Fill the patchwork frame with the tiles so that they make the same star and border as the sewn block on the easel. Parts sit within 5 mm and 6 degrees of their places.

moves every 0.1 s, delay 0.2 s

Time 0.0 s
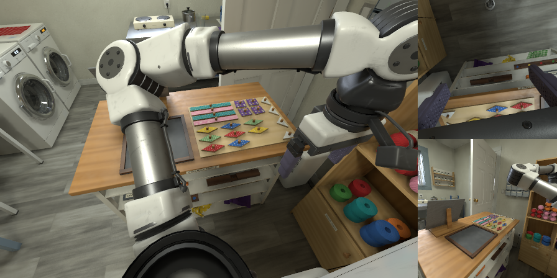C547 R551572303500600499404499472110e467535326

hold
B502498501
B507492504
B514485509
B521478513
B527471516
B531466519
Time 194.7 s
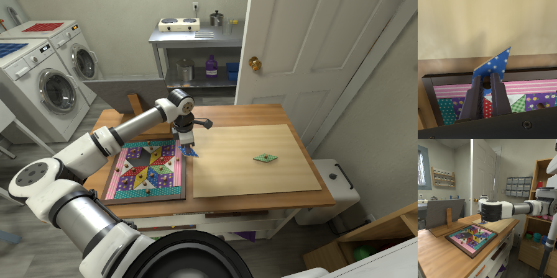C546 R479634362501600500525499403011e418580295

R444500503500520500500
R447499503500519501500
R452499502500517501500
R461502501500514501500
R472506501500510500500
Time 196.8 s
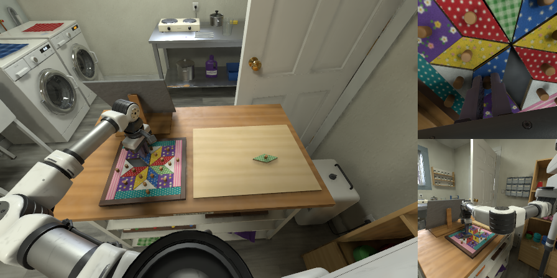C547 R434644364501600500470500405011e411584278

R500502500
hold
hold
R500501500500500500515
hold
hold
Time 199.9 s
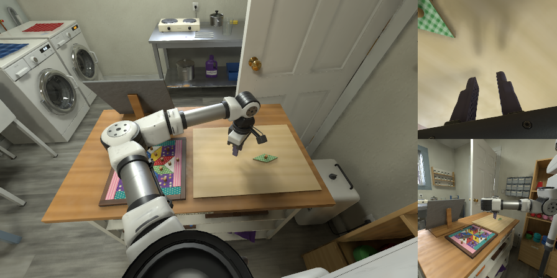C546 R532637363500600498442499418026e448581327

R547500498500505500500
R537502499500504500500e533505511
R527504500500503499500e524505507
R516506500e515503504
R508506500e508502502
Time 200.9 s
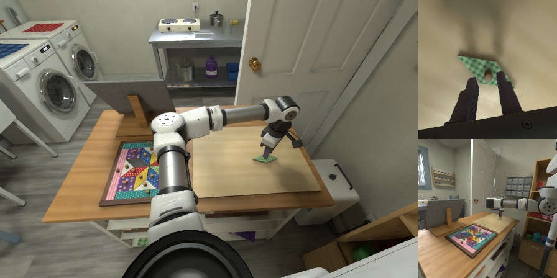C547 R561640362501600498435499424026e474583338

R500507500
R500511500
R500512500
R499509500
R500505500
hold
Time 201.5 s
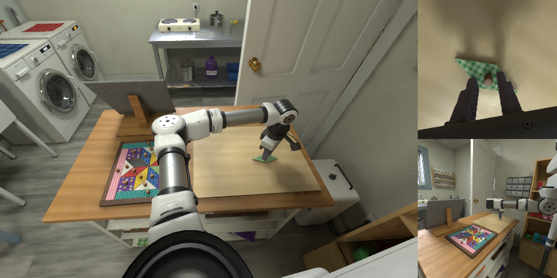C547 R560644362501600498435499424026e474585337

hold
hold
R500500500500500500474
hold
hold
hold
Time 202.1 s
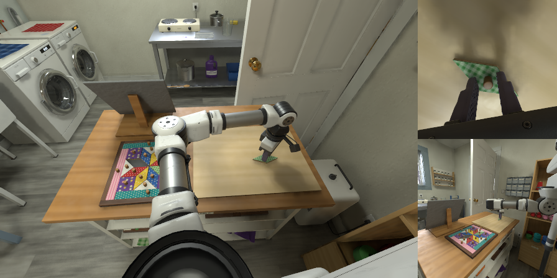C547 R560646362501600498435499424026e474585337

hold
hold
R500496500
R500490500
R497484500
R491480499500501500500
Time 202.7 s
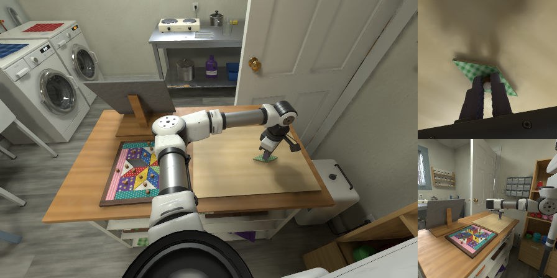C547 R561645362501600498435499424011e474585337

R481481499500502500500
R470485499500503500500
R458491499500503500500
R449497498500504501500
R444500497500504501500e453503477
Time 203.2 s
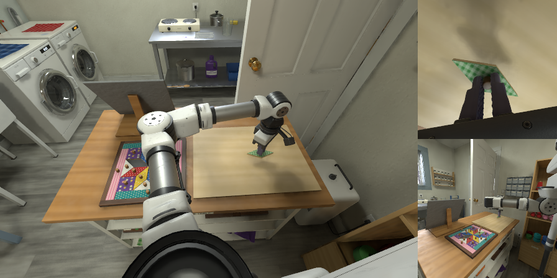C547 R551636362501600499432500426011e467580336

R443501497499504500500
R444500498499505500500
R444500498500505500500
R443500498500504501500
R443500498500504501500
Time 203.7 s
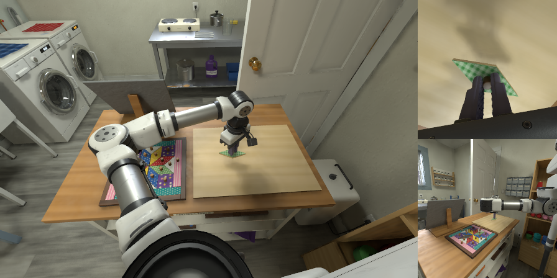C547 R521635360501600499427500432011e443580323

R443500498499505500500e466502463
R444500497500505500500e469503462
R444500498500504500500e473500463
R443500498500504501500e477499464
R443500498500504501500
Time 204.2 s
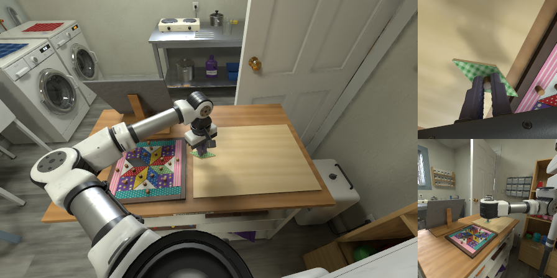C547 R494635359501600499422501438011e423580304

R443500498500504500500
R444500498500505500500
R443500498500505500500
R443500498500504501500e490500472
R443500497500504501500e492502474
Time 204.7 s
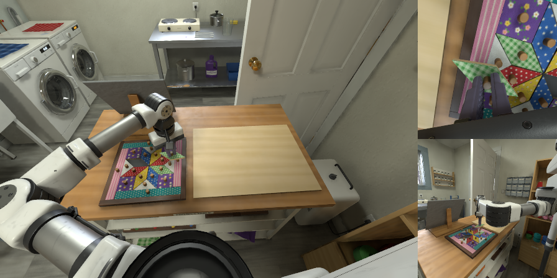C547 R461635358502600500416501445011e413580284

R447500497500504500500
R452500498500504500500
R461502499500503501500
R472505499500502501500
R483510499
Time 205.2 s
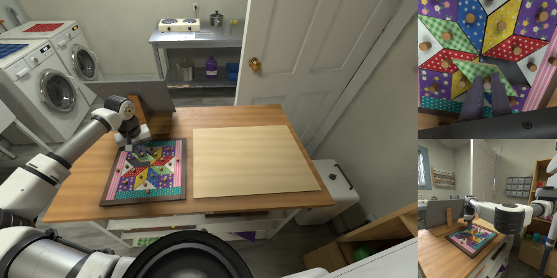C546 R435636356502600500413502451011e408580271

R492515500500501500500
R497515500
R500511500
R501506500
hold
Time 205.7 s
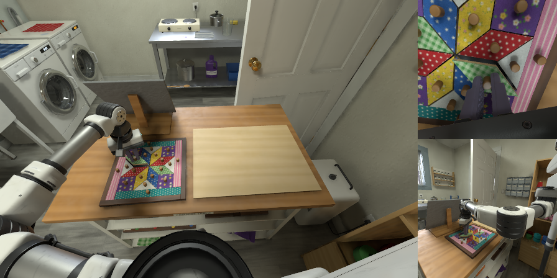C547 R427642356502600500412501453011e408582268

R500500500
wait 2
R500501500
R499502500
R499504500
R500505500
R500505500
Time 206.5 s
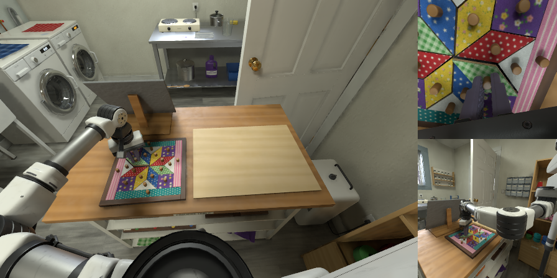C547 R427643356502600500412501453011e408583268

R500505500
R500505500
R500504500
hold
hold
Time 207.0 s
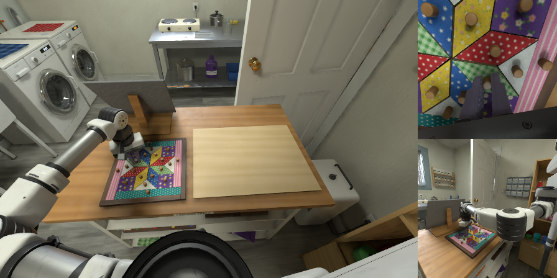C547 R427645356502600500412501453011e408584268

hold
R501500500500500500515
hold
R500500500
hold
hold
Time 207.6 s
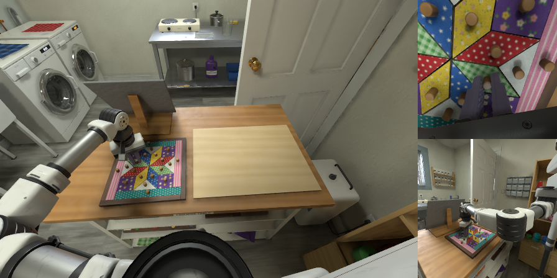C547 R427646356502600500412501453014e408584268

hold
R500497500
R500491500
R500483500
R500476500
R500478500
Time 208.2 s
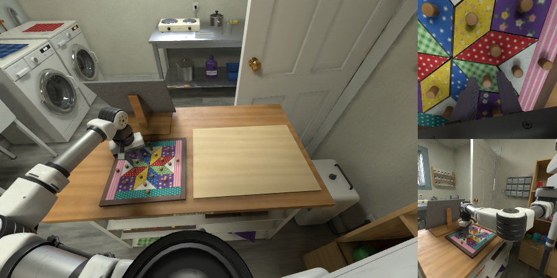C547 R427645356502600500412501453026e408583268

R500488500
hold
hold
hold
R497491495500500500540e499498496
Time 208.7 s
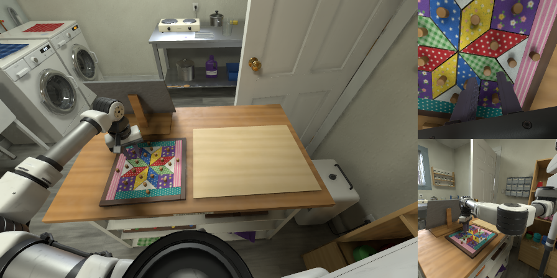C547 R427637356502600500412501453026e408579268

R494482488500500500540e498496489
R489477478500500500540e496490478
R486478471500500500540e495488471
R481480463499500500540e496493463
R478478459499500500540
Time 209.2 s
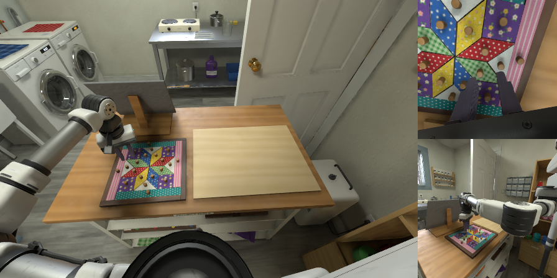C546 R423629349501600500412501453030e407577264

R478480455500500500540
R478481455500500500540
R477483455499500499529
R477484455
R477485455
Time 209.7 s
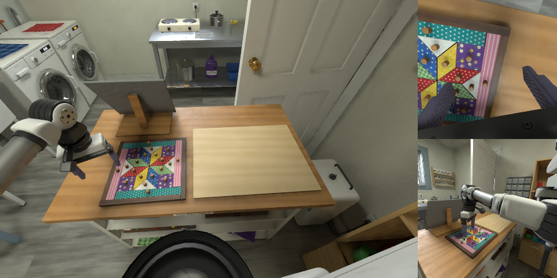C546 R412618327501600500412501453102e406573241

R477486455e513482458
R477489455e516480457
R478490456
R480492461
R483494468
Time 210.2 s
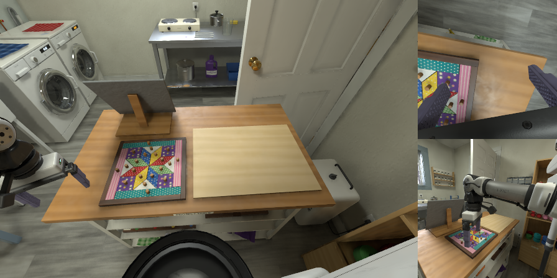C546 R401611305502600500411501453109e412566218

R488496476
R492497484
R495499492
hold
hold
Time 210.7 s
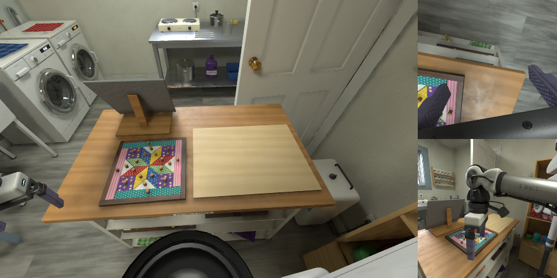C546 R394608290502600500411501454109e418565206

hold
hold
hold
hold
hold
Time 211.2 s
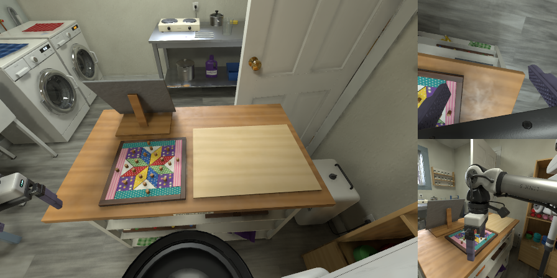C546 R393608289502600499411501454109e418565205

hold
hold
hold
hold
hold
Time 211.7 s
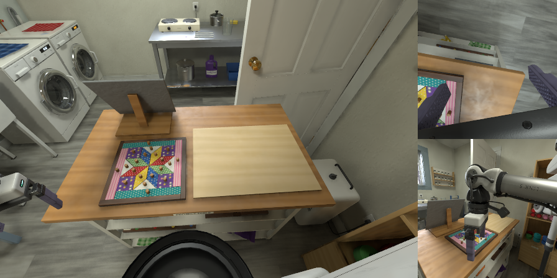C547 R393608289502600499411501453109e418565205

done
